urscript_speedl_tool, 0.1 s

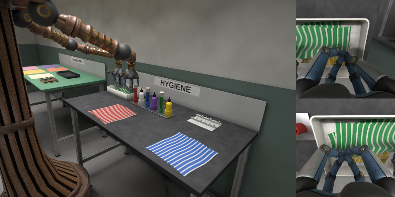R -140 469 1565, -1 100 0, 2 0 100, 1, tips 0 -15 173, 13 -4 172, -1 6 171, -11 -1 172. L -273 468 1698, -1 100 0, -100 -1 2, 0, tips 0 3 181, 15 0 172, 4 -11 174, -9 -7 183. Base. Camera 529, 1 33 94, 100 -2 0

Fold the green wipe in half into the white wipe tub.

speedl(in_tool([-0.054, 0.056, 0.029, 0.00, 0.00, 0.00]), a=5) # right
rq_move(255) # right
set_thumb([0.000, 0.000, 0.000]) # right
set_index([0.000, 0.000, 0.000]) # right
set_middle([0.000, 0.000, 0.000]) # right
set_ring([0.000, 0.000, 0.000]) # right
speedl(in_tool([-0.051, -0.051, 0.040, 0.00, 0.00, 0.00]), a=5) # left
rq_move(255) # left
set_thumb([0.000, 0.000, 0.000]) # left
set_index([0.000, 0.000, 0.000]) # left
set_middle([0.000, 0.000, 0.000]) # left
set_ring([0.000, 0.000, 0.000]) # left
set_base([0.000, 0.000, 0.00])
